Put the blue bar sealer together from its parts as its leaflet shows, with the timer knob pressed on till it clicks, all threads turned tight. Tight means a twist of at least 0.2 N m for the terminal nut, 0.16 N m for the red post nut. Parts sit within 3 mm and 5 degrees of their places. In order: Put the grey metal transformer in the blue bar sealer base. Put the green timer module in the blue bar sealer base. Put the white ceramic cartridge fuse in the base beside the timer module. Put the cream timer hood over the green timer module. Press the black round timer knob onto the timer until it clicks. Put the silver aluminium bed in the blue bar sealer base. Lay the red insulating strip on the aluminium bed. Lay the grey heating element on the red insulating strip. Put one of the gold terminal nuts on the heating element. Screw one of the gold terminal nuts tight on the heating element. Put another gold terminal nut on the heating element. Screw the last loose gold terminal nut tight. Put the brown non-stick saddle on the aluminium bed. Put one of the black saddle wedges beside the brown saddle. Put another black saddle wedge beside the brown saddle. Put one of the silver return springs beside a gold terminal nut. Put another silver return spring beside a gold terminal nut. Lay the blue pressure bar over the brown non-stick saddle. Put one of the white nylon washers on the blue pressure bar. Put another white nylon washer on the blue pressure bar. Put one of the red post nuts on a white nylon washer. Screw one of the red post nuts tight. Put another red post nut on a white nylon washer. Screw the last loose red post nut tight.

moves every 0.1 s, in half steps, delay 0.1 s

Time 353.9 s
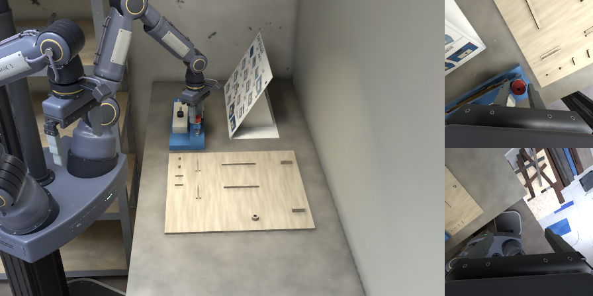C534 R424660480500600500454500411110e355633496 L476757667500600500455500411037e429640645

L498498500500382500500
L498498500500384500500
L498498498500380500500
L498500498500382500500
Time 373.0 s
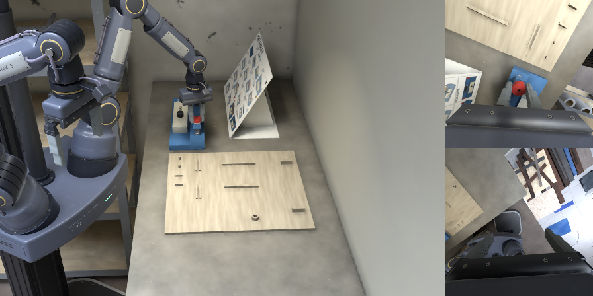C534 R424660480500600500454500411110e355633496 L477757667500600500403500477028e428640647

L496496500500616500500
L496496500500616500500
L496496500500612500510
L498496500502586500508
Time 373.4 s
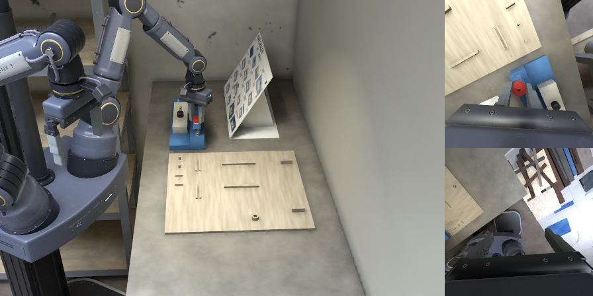C534 R424660480500600500454500411110e355633496 L477757667500600500419500558028e427641649

L498496500502552500500
L498496500500522500500
L498498500500506500500
hold
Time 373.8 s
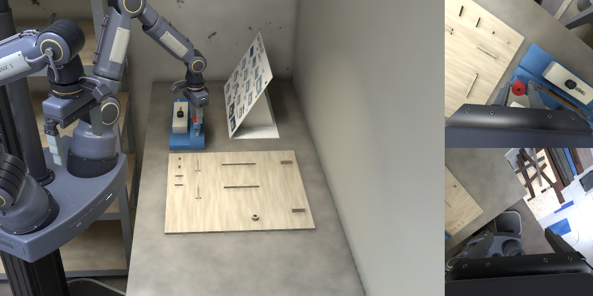C534 R424660480500600500454500411110e355633496 L477757667500600500451500587036e426641649

hold
hold
hold
L496498500500452500500
L496500500500404500500
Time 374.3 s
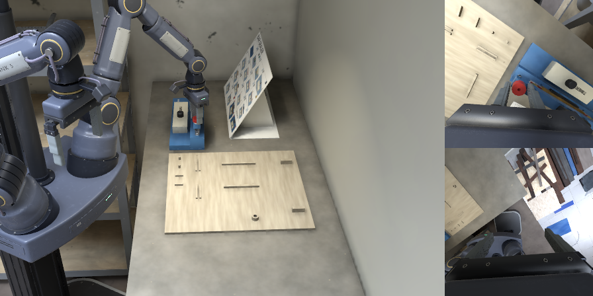C534 R424660480500600500454500411110e355633496 L477757667500600500448500585036e427641649

L498500500500384500500
L498500500500380500500
L498498500500380498500
L498498500500382498500e498500498
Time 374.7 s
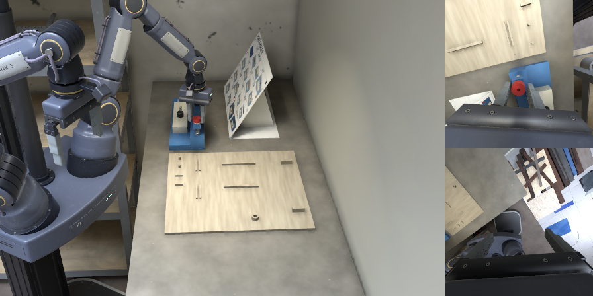C534 R424660480500600500454500411110e355633496 L477757667500600500402500518036e428640648

L498498500500382500500
L498498500500380500500
L498498500500380500500
L496498500498382500500
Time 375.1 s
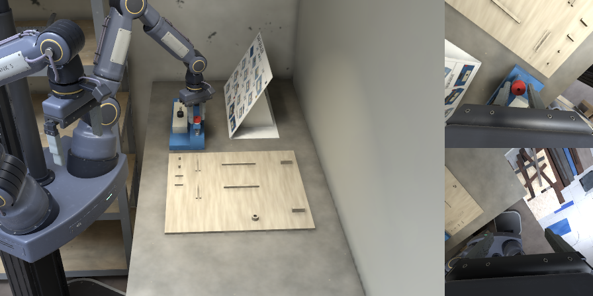C534 R424660480500600500454500411110e355633496 L477757667500600501423500436036e428640647

L498498500498382500500
L498500500500388500480
L498500498500414500500
L498498498500450500500
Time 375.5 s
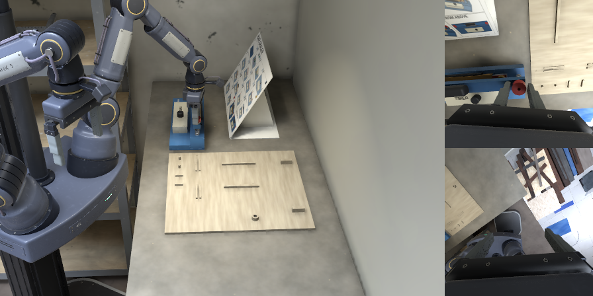C534 R424660480500600500454500411110e355633496 L477757667500600500495500400036e429640646

L498498500500478500500
L498498500
hold
hold
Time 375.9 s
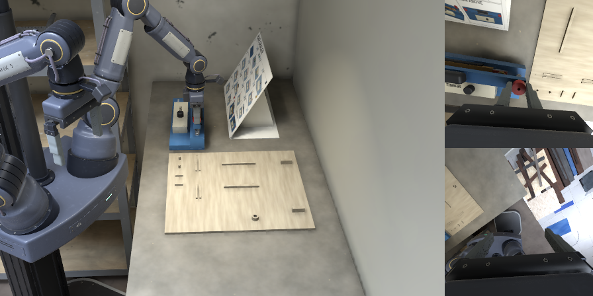C534 R424660480500600500454500411110e355633496 L477757667500600500510500401029e429640645

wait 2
L498498500500540500500
L498498500500580500500
L498498500500596500500
L498498498500594500500
